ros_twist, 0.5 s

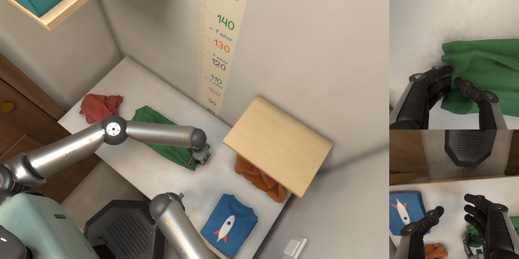R 397 -130 153, 0 0 -100, -18 98 0, 39, tips 0 -29 145, 23 28 147, 0 28 147, -23 28 146. L 635 -9 17, 1 -3 -100, -27 96 -4, 3, tips 0 9 140, 23 -12 144, 0 -12 144, -23 -12 144. Base. Camera 415 -215 1176, 24 26 -94, 74 -67 1

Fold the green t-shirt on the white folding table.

right_twist: {linear: {x: 0.000, y: 0.000, z: 0.000}, angular: {x: 0.00, y: 0.00, z: 0.00}}
right_gripper: {position: 0.039}
right_thumb: {thumb_x: 0.000, thumb_y: 0.000, thumb_z: 0.000}
right_index: {index_x: 0.000, index_y: 0.000, index_z: 0.000}
right_middle: {middle_x: 0.000, middle_y: 0.000, middle_z: 0.000}
right_ring: {ring_x: 0.000, ring_y: 0.000, ring_z: 0.000}
left_twist: {linear: {x: -0.003, y: 0.009, z: 0.002}, angular: {x: 0.00, y: 0.00, z: 0.00}}
left_gripper: {position: 0.000}
left_thumb: {thumb_x: 0.000, thumb_y: -0.005, thumb_z: 0.001}
left_index: {index_x: 0.000, index_y: 0.005, index_z: 0.000}
left_middle: {middle_x: 0.000, middle_y: 0.005, middle_z: 0.001}
left_ring: {ring_x: 0.000, ring_y: 0.008, ring_z: 0.001}
cmd_vel: {linear: {x: 0.000, y: 0.000}, angular: {z: 0.000}}
